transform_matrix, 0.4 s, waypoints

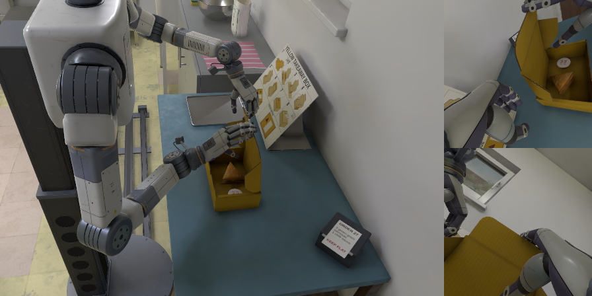R 454 4 1021, 94 15 -31, 30 5 95, 96, tips 15 -12 123, 21 116 120, 4 113 123, -13 114 119, -28 104 102. L 487 204 982, -6 0 -100, -66 75 4, 35, tips 15 -22 124, 21 -72 125, 4 -72 125, -12 -72 122, -28 -74 109. Base. Camera 196 -828 1761, 17 73 -67, 99 -15 8
right matrix: -0.161 0.304 0.939 0.454 0.987 0.048 0.154 0.004 0.001 0.952 -0.307 1.021; gripper: 0.096; thumb: 0.015 -0.012 0.123; index: 0.021 0.116 0.120; middle: 0.004 0.113 0.123; ring: -0.013 0.114 0.119; little: -0.028 0.104 0.102
left matrix: -0.752 -0.656 -0.057 0.487 -0.658 0.753 0.001 0.204 0.043 0.038 -0.998 0.982; gripper: 0.035; thumb: 0.015 -0.022 0.124; index: 0.021 -0.072 0.125; middle: 0.004 -0.072 0.125; ring: -0.012 -0.072 0.122; little: -0.028 -0.074 0.109
base: 0.000 0.000 0.000

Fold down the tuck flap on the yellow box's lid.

right matrix: -0.161 0.436 0.885 0.417 0.987 0.066 0.147 0.003 0.006 0.898 -0.441 0.994; gripper: 0.095; index: 0.021 0.093 0.127; middle: 0.004 0.101 0.126; ring: -0.012 0.100 0.124
left matrix: -0.752 -0.656 -0.060 0.490 -0.658 0.753 0.001 0.204 0.045 0.040 -0.998 0.981
